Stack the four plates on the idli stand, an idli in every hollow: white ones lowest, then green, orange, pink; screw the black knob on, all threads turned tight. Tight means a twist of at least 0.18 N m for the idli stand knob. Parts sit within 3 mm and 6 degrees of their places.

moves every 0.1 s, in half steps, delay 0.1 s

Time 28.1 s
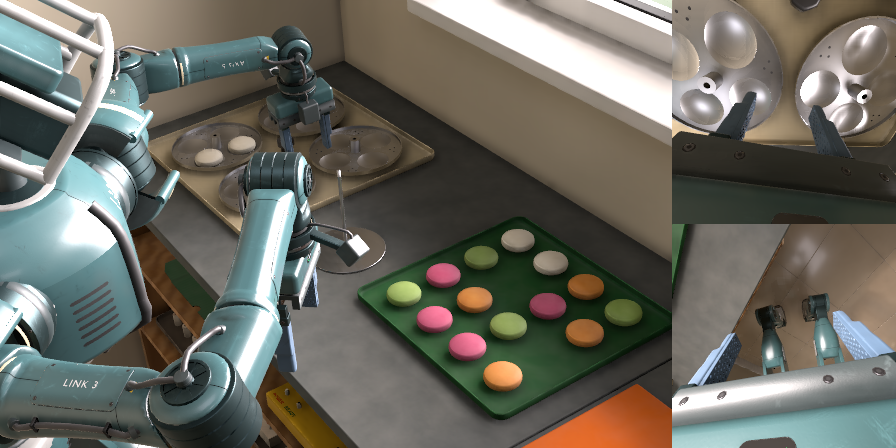C534 R469711506500600500480499402110e453671434 L466753686503600508592494539063e394692654

L581500433506538500500e557496505
L583498433506536500500
L583500432504538499500
L582500429504538499500
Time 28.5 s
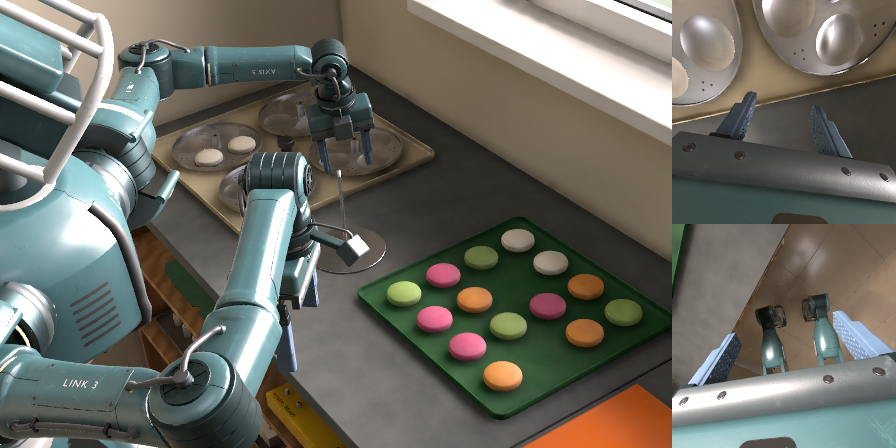C534 R469711506500600500480499402110e453671434 L484752671506599512599492511063e405690655

L581500431504538499500
L581500431504538499500
L583500432507538498500
L583498432507538498500
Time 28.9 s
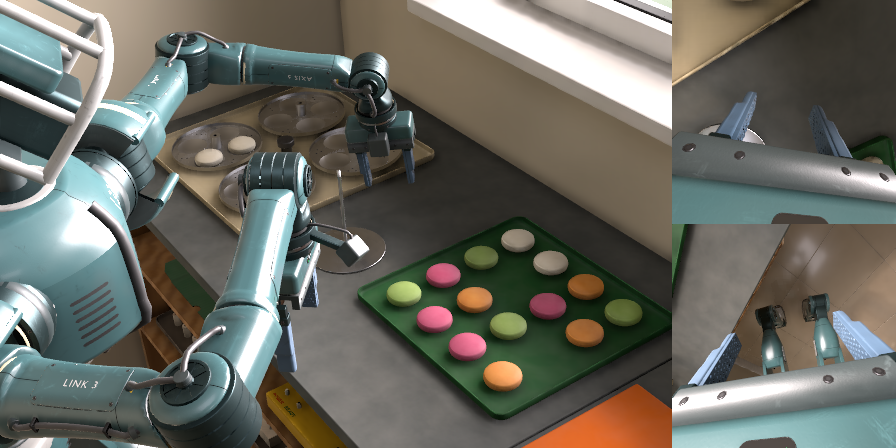C534 R469711506500600500480499402110e453671434 L502753655510599513598493481063e421686653

L581498431504538499500
L581500431504538499500
Re500500500 L581500431506536500500e579486462
L581498431505536497500e576486457
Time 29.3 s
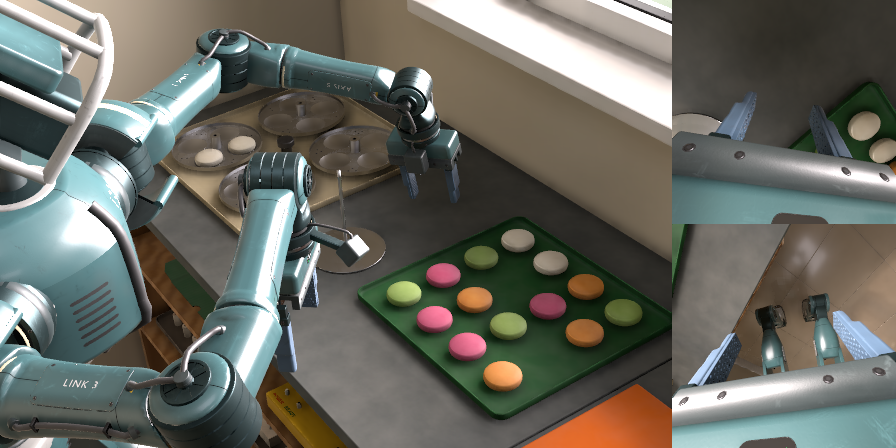C534 R469711506500600499480499402110e453671434 L522753638515598513586494450063e443683645

L581498431505538497500e573492452
L581500431506538500500e574498443
L576500436506538500500e565502443
L565500443505536497500e554500448
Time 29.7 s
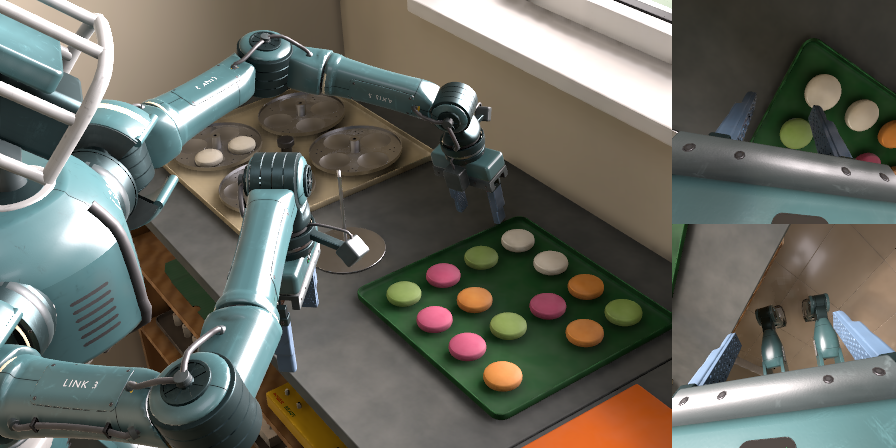C534 R469711506500600499480499402110e453671434 L537752625518597513571496430063e456682636

L562506447505534497500e550504445
L571512439504532499500e557516429
L571518439504526499500
L554516453504522499500
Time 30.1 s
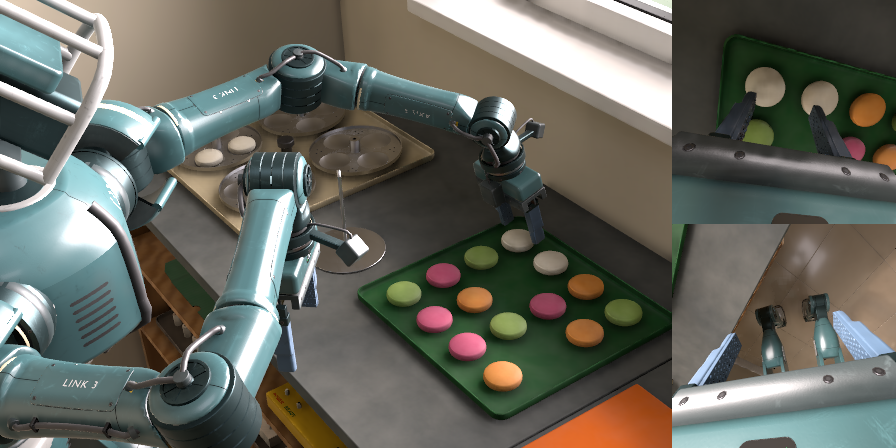C534 R469711506500600499480499402110e453671434 L552753611522597511550499413063e468684622

L535510470502516499500
hold
hold
hold
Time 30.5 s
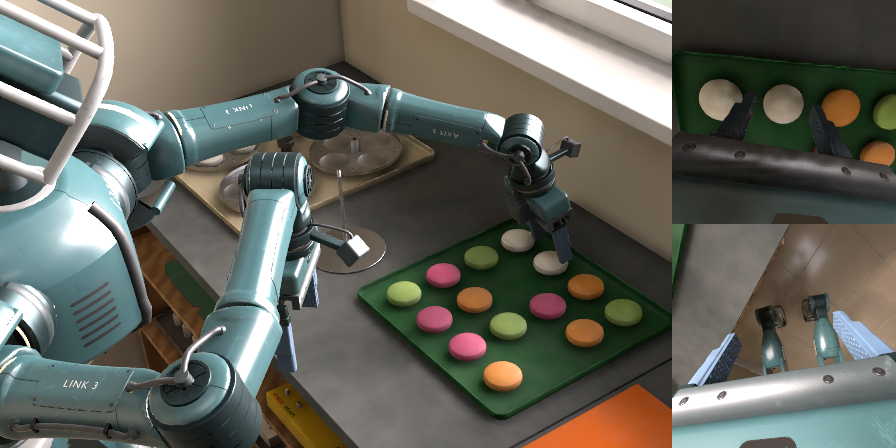C534 R469711506500600500480499402110e453671434 L561756604524597511540500408063e475687611

L500500500
L500504500
L501518498
L499532496
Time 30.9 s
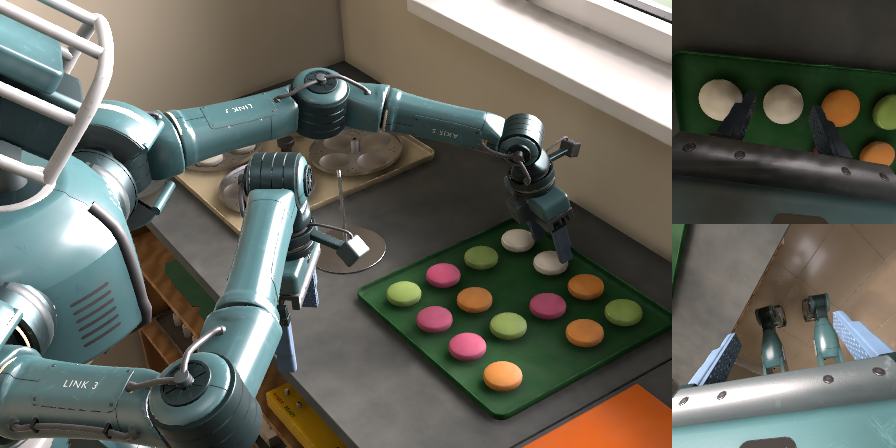C534 R469711506500600500480500402110e453671434 L561756604524596511540500408063e475688611

L499530498
L500518500
L500508500
hold
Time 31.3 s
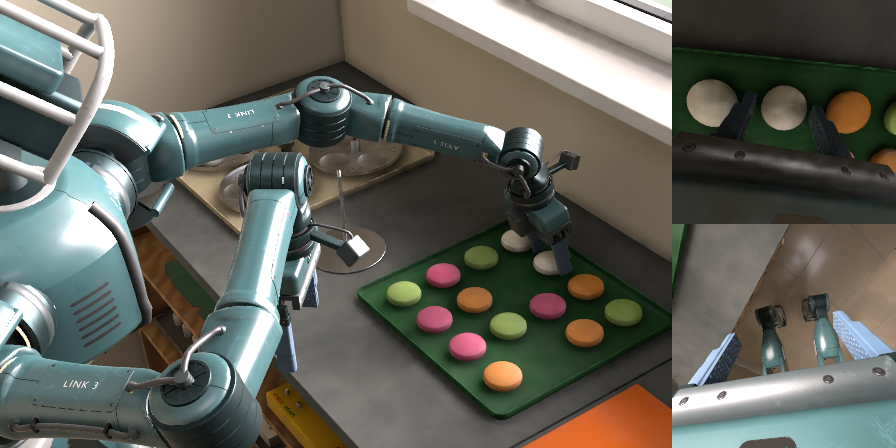C534 R469711506500600500480499402110e453671434 L561762604524597510540500408063e475691610

hold
L500500500500500500487
hold
hold
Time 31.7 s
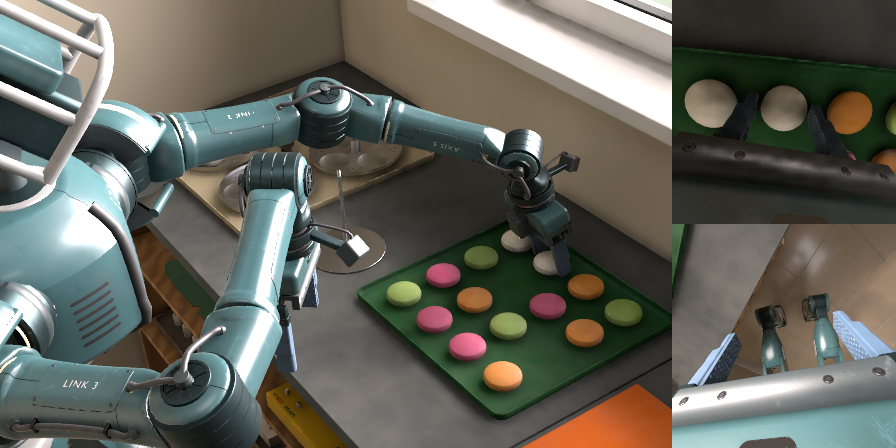C534 R469711506500600500480499402110e453671434 L561762604524597510540500408053e475691610

hold
L500496500
L500478500
L495456503
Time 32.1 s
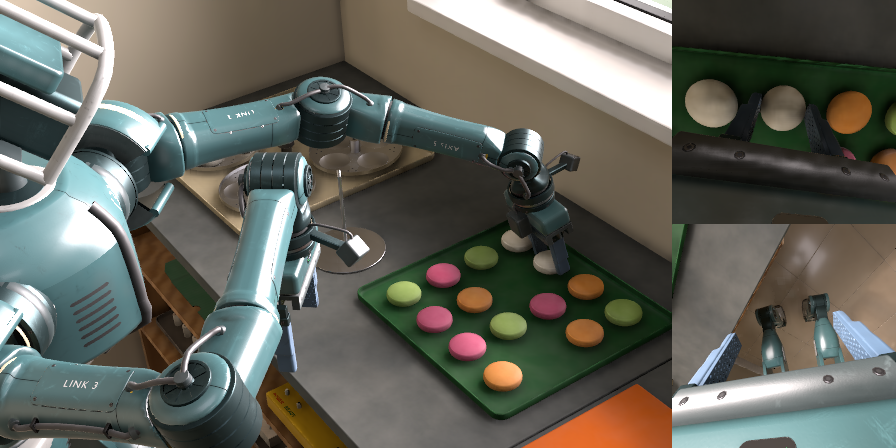C534 R469711506500600500480499402110e453671434 L561761604524597510540500408052e475691610

L476448520500494500500
L455454544500488500500
L438472560498486499500
L425490569500484500500
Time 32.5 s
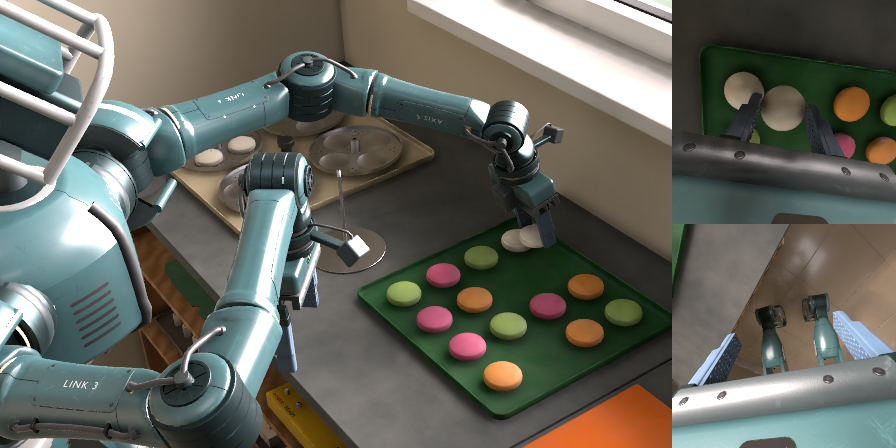C534 R469711506500600500480500402110e453671434 L552751612524596512546500411052e467683624

L422500572499482502500
L420500571499482502500
L420500571500482500500
L420500571500482500500
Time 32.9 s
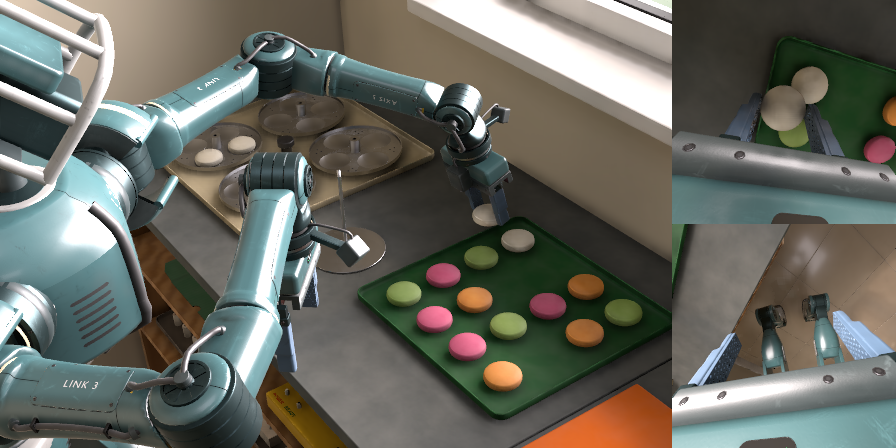C534 R469711506500600500480500402110e453671434 L534751628522596515558499419052e451682640

L422500572499482502500
L422500572499482502500
L420500573499482502500
L422500574500482500500
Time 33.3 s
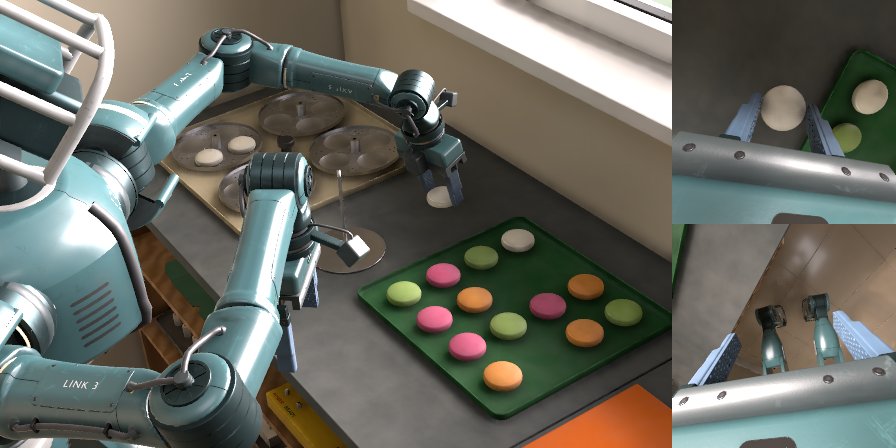C534 R469711506500600500480500402110e453671434 L519751642519597517567499426052e438684648

L420500573502482501500
L420500571501482502500
L423500570500482500500
L420500571500482500500e421520507
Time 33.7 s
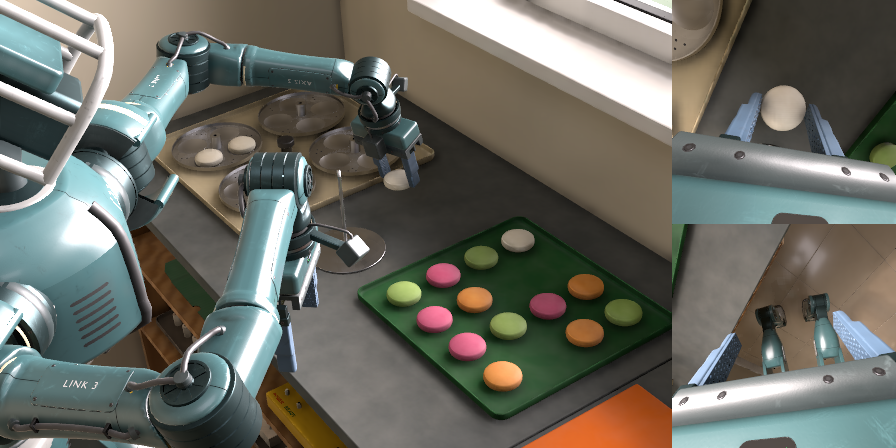C534 R469711506500600500480500402110e453671434 L499751660517597520578499438052e415687654

L418500571499482502500e424522504
L420500571500482500500e432522500
L420500573502482501500
L420500571502482501500
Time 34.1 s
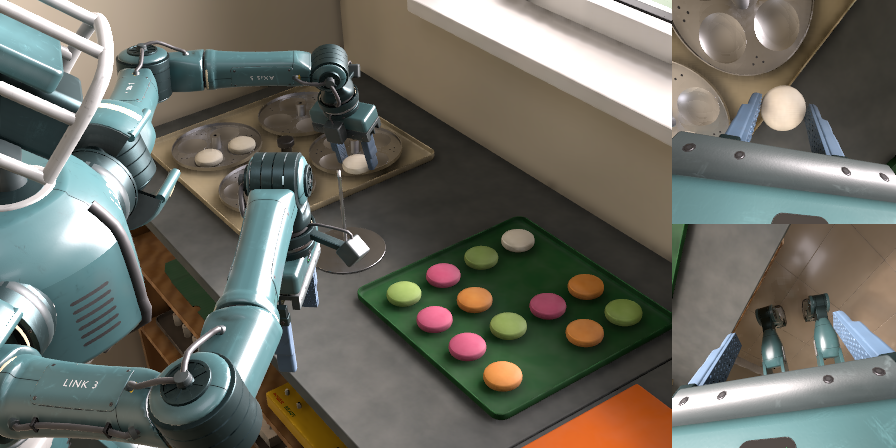C534 R469711506500600500480500402110e453671434 L482751676514597522586499449052e399692654

L420500571499482502500
L420500571500482500500e447514490
L418500573500482500500
L420500571500482500500
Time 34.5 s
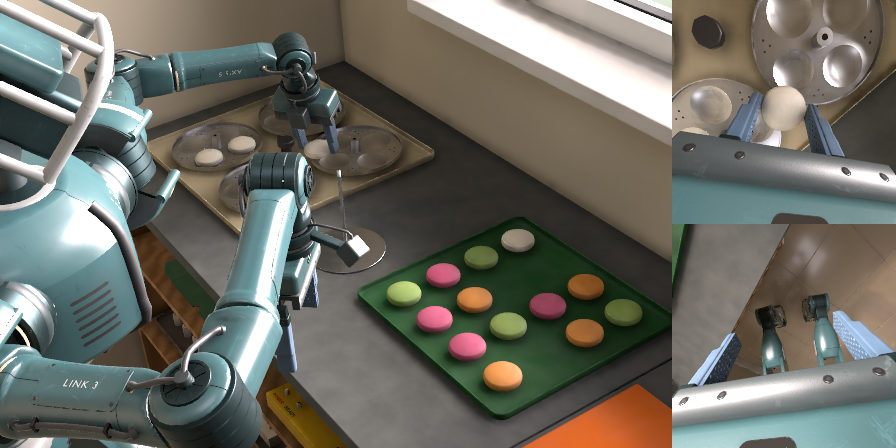C534 R469711506500600500480500402110e453671434 L466751690511597523592499460052e390693653

L420500571500482500500e465504490
L421500570502482501500e470508490
L421500570502482501500e475504491
L421500570500482500500e486500496
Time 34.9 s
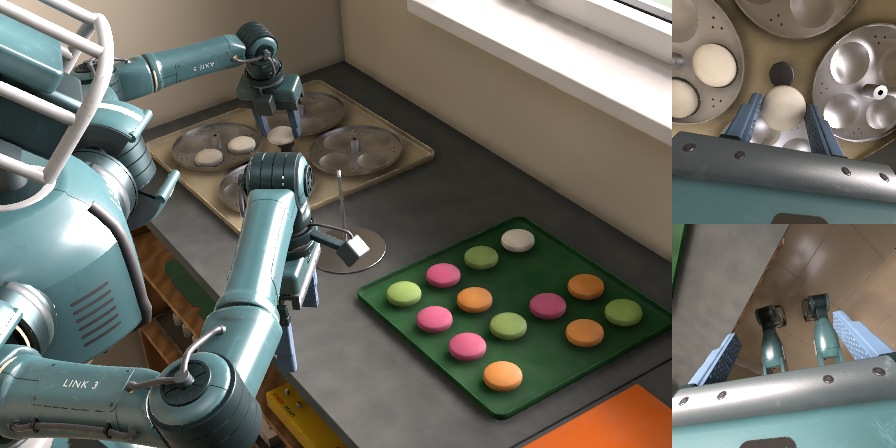C534 R469711506500600500480500402110e453671434 L449751706507597525596500473052e382695651

L421500570500480500500e492500498
L423502568502480501500e498502499
L424506566502482501500e504504501
L426510565500486500500
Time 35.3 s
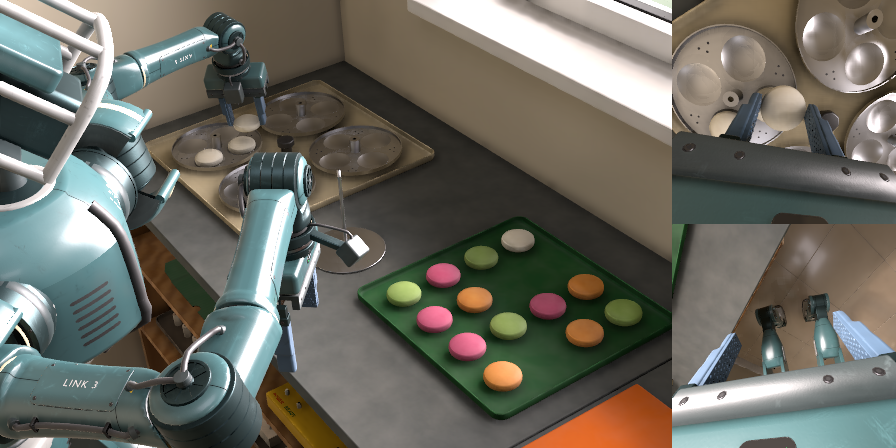C534 R469711506500600500480500402110e453671434 L432752721504597525599500487052e380695650

L440510554500488500500
L456508540502490501500
L478504519
L495502505
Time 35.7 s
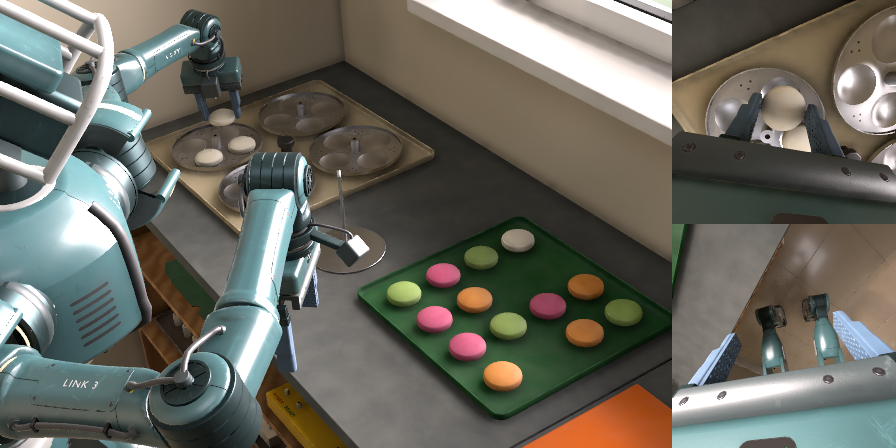C534 R469711506500600500480500402110e453671434 L420754732502597526600499495052e383695651

hold
hold
L499522502499500502500
L501544504
L503542503
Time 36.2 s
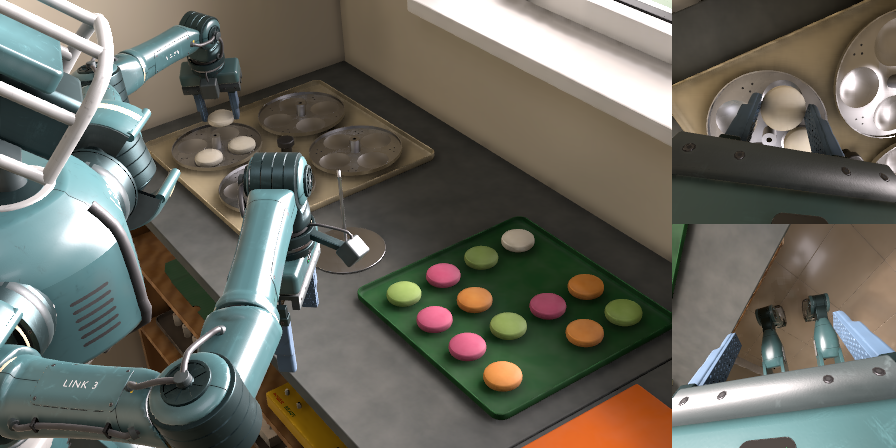C534 R469711506500600500480500402110e453671434 L420757732501597526600500495052e385697652

L502526501
hold
L500502500
hold
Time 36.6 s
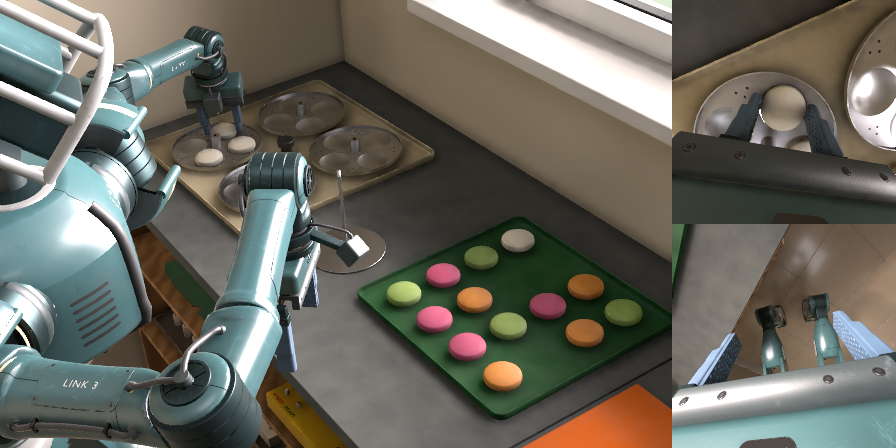C534 R469711506500600500480499402110e453671434 L420762733501597526600500495052e386698652

hold
L500500500500500500512
hold
hold
hold
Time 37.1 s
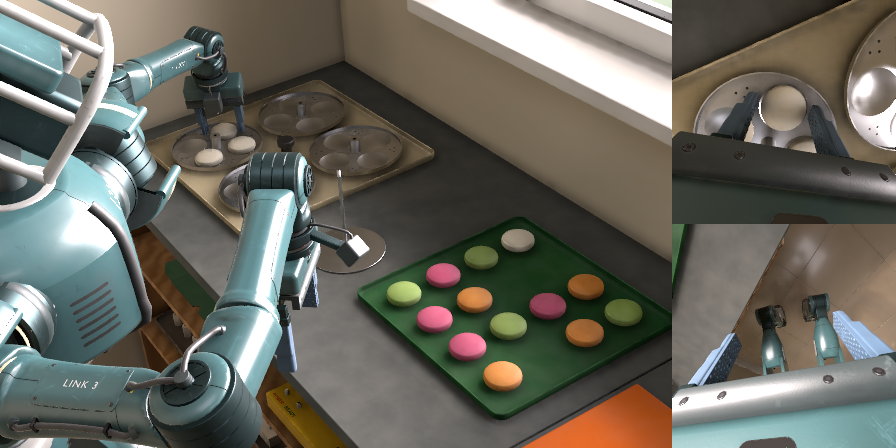C534 R469711506500600500480499402110e453671434 L420762733501597526600500495064e386698652

L501488498
L503466497
L519454484500502500500e484486498
L545458463500508500500e482490499
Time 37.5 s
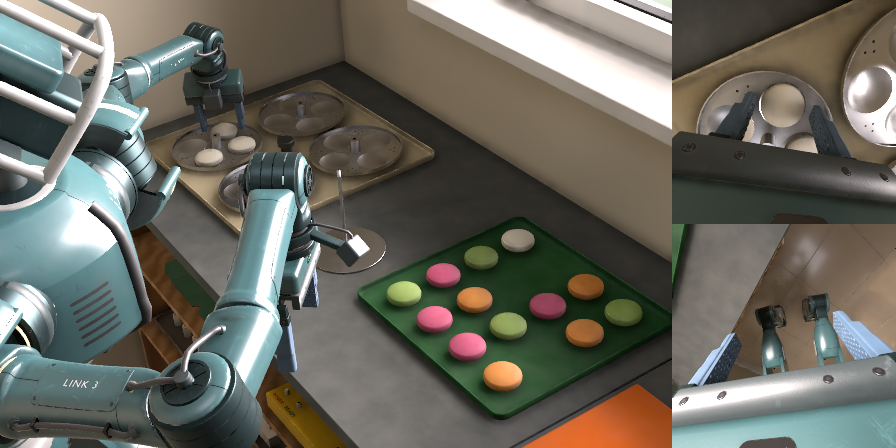C534 R469711506500600500480499402110e453671434 L420759732501597526600500495064e385696652

L566470448498514501500e486494496
L578486436498516501500
L583498432498514499500
L583502432498514499500
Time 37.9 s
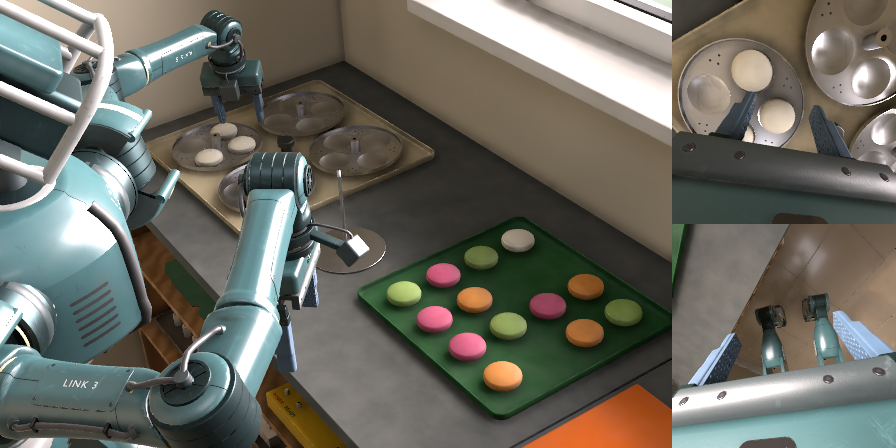C534 R469711506500600500480499402110e453671434 L433752722503597525599501486064e382695651

L583502432498516501500e517500505
L584502430498516501500e525504507
L583502432498516501500e531498508
L583500432498516499500e537496510
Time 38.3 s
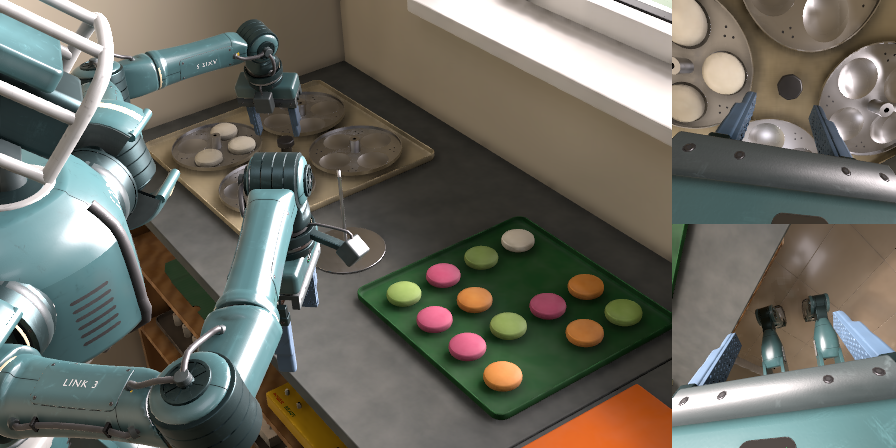C534 R469711506500600500480499402110e453671434 L451752706505597524597501475064e385694652

L584500430498516499500e539496509
L584502430498516501500e547492509
L586500430498516501500e556488509
L584502430496516501500e559490506
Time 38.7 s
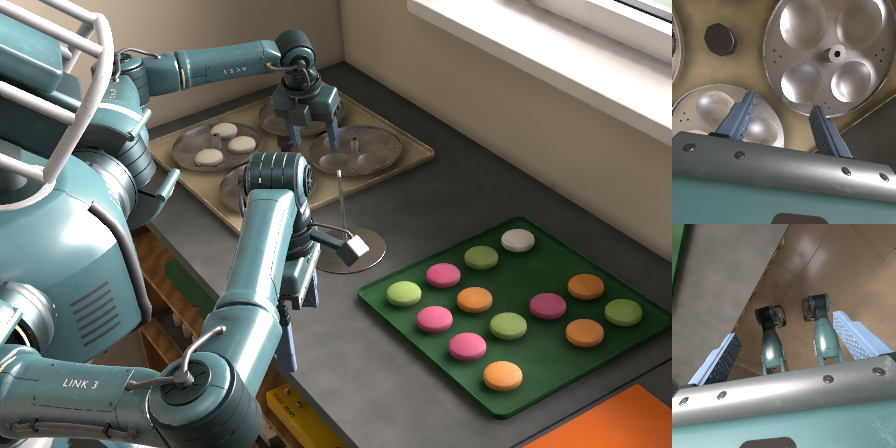C534 R469711506500600500480499402110e453671434 L472752688507597522593502462064e397692654

L584500430496516499500
L583500432498514499500
L582502429498516499500
L584500430498516499500
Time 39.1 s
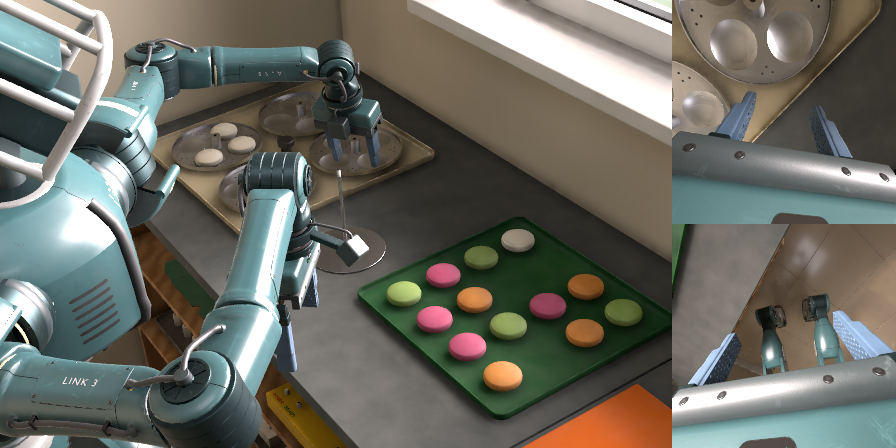C534 R469711506500600500480499402110e453671434 L490753673509598519588501452064e412688655

L584500430498516499500
L584500430498516501500
L581500431498514501500
L582500429498516499500
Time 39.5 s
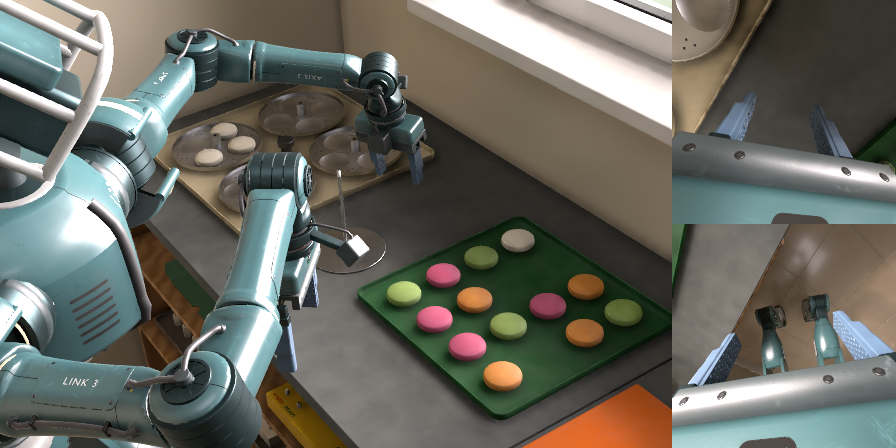C534 R469711506500600500480499402110e453671434 L508753657510598517581501441064e430684651

L584500430498516499500
L584500430498516499500
L584500428498516499500
L579502430498518499500
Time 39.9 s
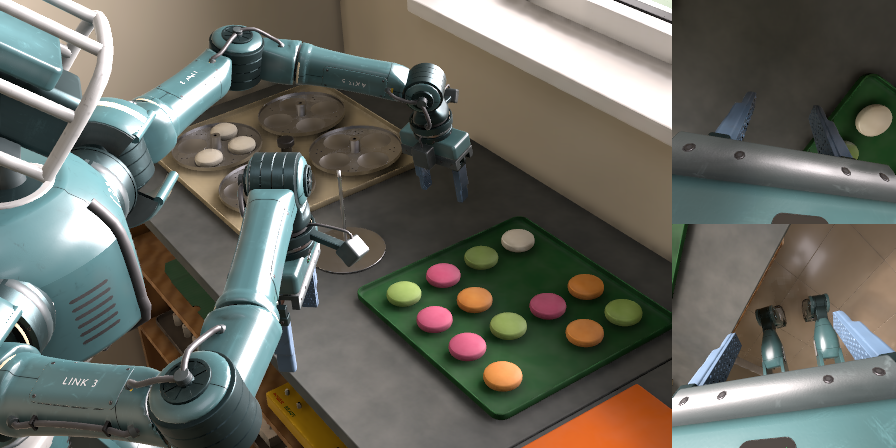C534 R469711506500600499480499402110e453671434 L524753643512598514574501433064e444682644

L579508432498518499500
L581514433498514499500
L571516439500510500500
L552516454500508500500
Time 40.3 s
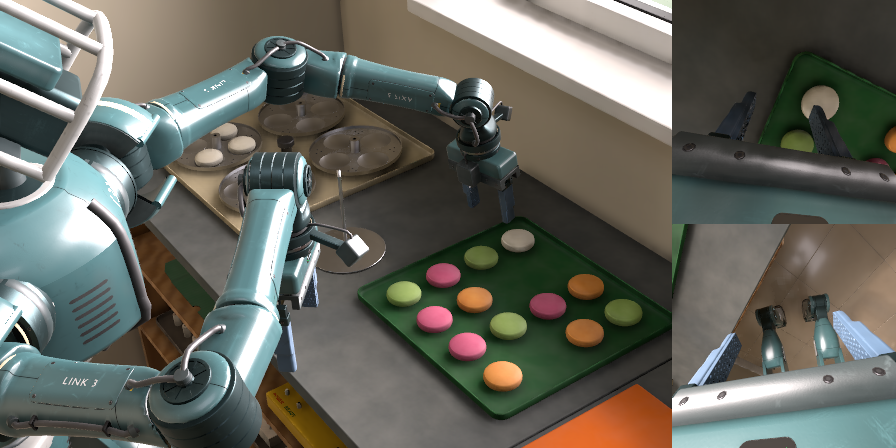C534 R469711506500600499480499402110e453671434 L542754628513599511566500425064e462683630

L533510472500506500500
L513504489
hold
hold
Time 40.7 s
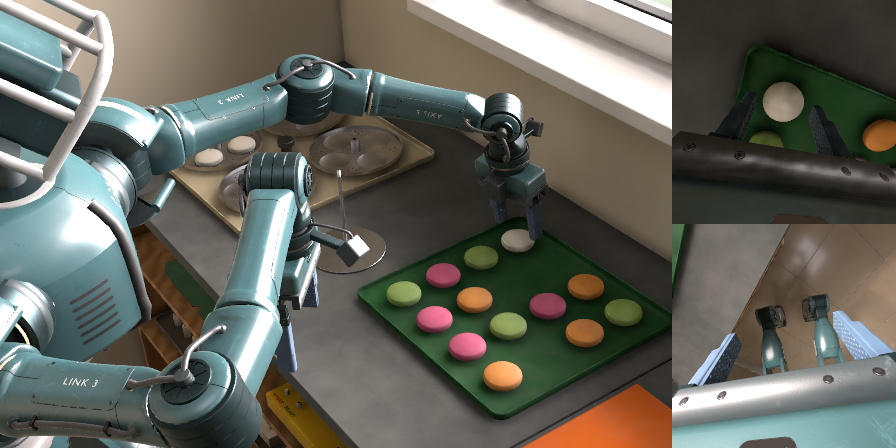C534 R469711506500600500480499402110e453671434 L550757621513599511562501422064e469686621

hold
hold
L502516501
L502530501
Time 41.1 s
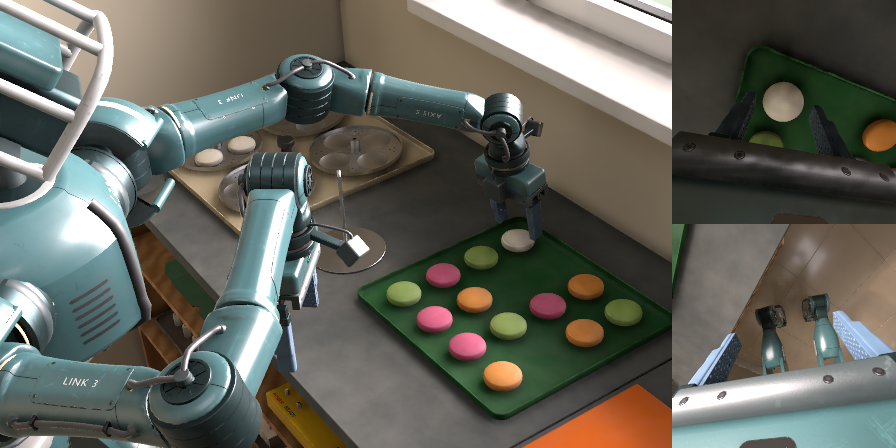C534 R469711506500600500480499402110e453671434 L550757621513598511562500422064e469686621

L500528500
L498518499
hold
hold
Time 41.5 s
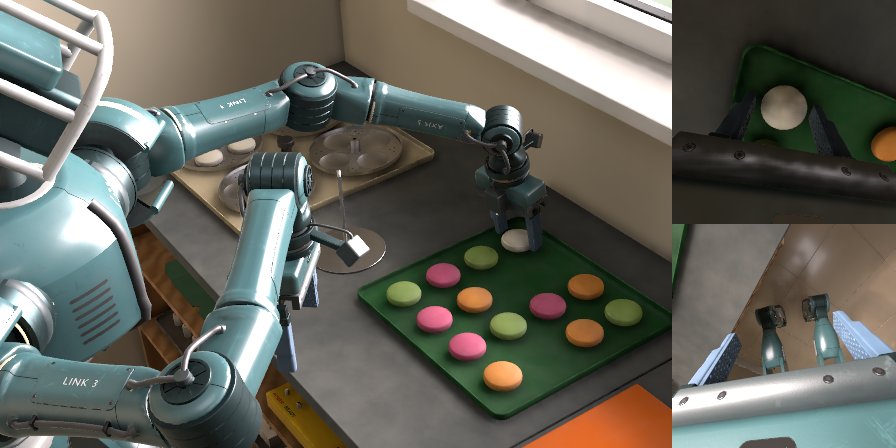C534 R469711506500600500480499402110e453671434 L550762621513599511562500422064e470689620

hold
L502500501500500500486
hold
hold
hold
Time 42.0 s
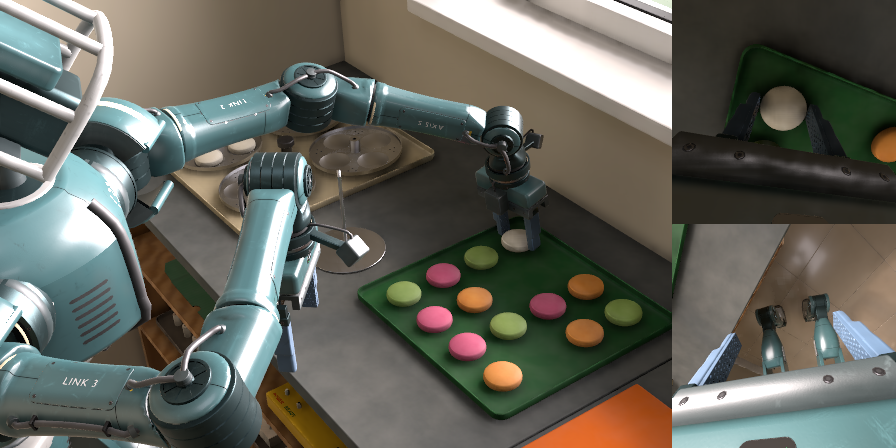C534 R469711506500600500480499402110e453671434 L550762621513599511562500422053e470689620

L498488499
L498466499
L487450509500498500500
Re499500502 L469448521498492499500e470462542
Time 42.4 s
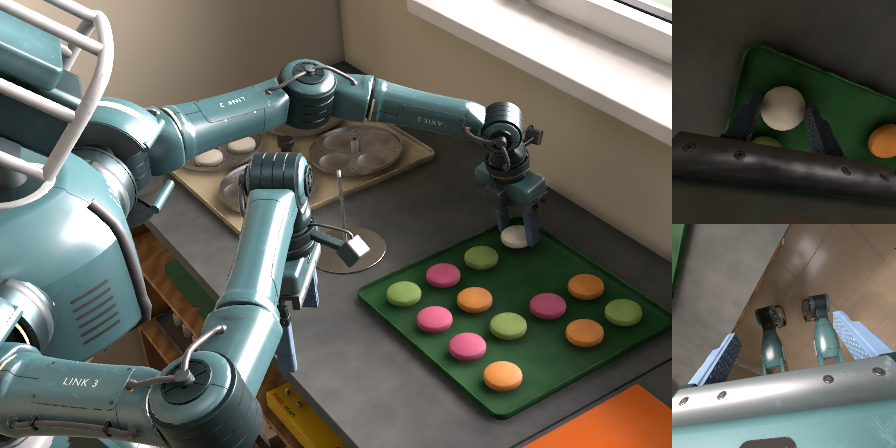C534 R469711506500600500480499402110e453671434 L550759621513599511562501422052e469687621

L448460538500482500500e456468556
L430480549500472500500e441480565
L420494559500466500500e428490567
L412500563499466502500
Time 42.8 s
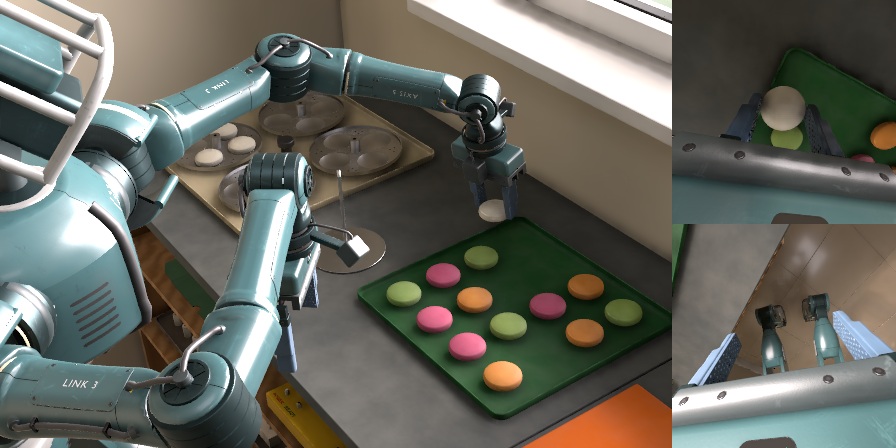C534 R469711506500600500480500402110e453671434 L537750630512598513574500433051e455680636

L408502562499466502500
L408500562499466502500
L410500564499466502500
L410500564500466500500
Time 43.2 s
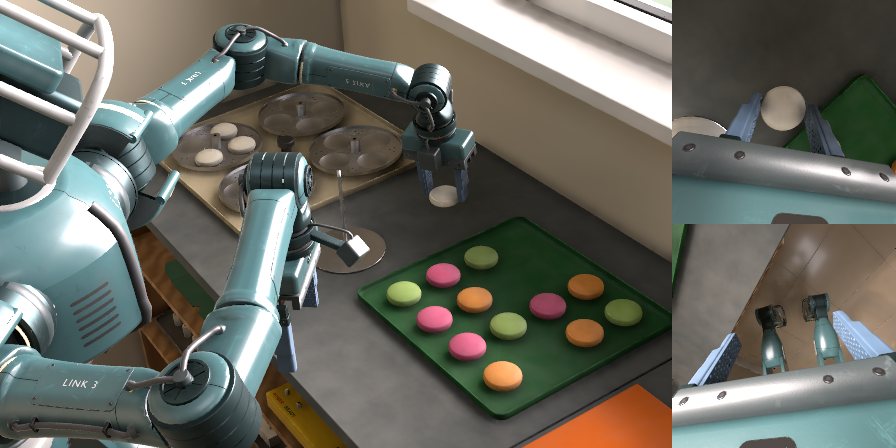C534 R469711506500600500480500402110e453671434 L519751642508598515588500452051e442682646

L410500562500468500500
L410498562499468502500
L410500562499466502500
L408500564499466502500
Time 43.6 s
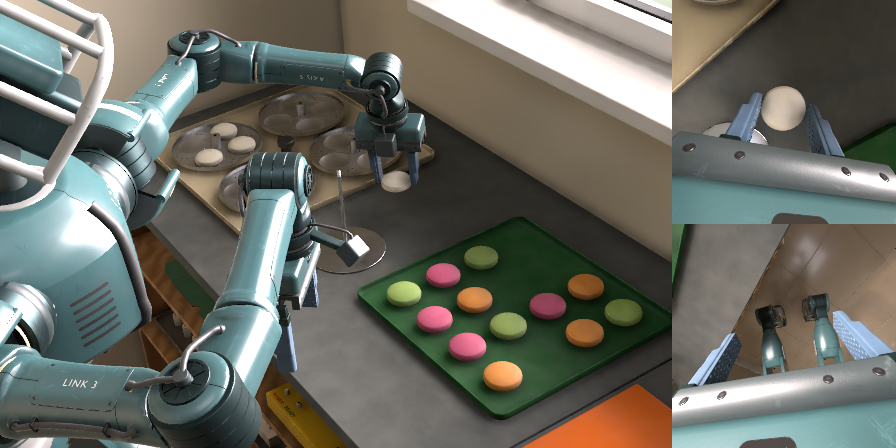C534 R469711506500600500480500402110e453671434 L497750658504599516598500479051e418687654

L408500564501466502500e422528505
L410500562502466501500
L411502561500466500500
L406500563499466502500
